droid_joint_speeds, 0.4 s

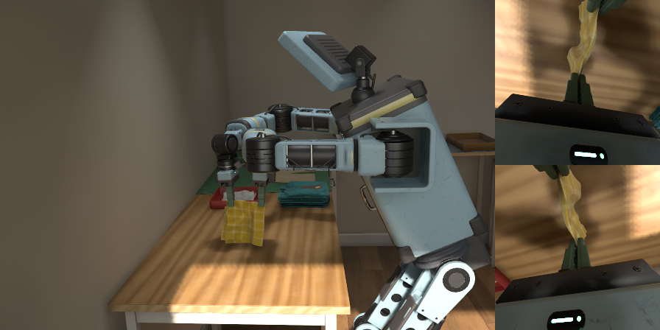R joints 119 25 -102 86 99 -80 -116, 538 -116 935, -5 3 -100, 10 100 2, 3. L joints 114 -3 -95 87 87 -85 85, 431 -105 936, 7 -1 -100, -9 -100 0, 3. Torso joints 433. Base. Camera 263 1467 1430, 13 -97 -22, -99 -12 -6

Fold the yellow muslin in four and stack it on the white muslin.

[0.04, 0.00, 0.02, -0.01, 0.03, -0.06, 0.03, 0.98, 0.03, 0.01, 0.04, 0.01, 0.03, -0.03, -0.04, 0.98, 0.000, 0.000, 0.000, 0.000]
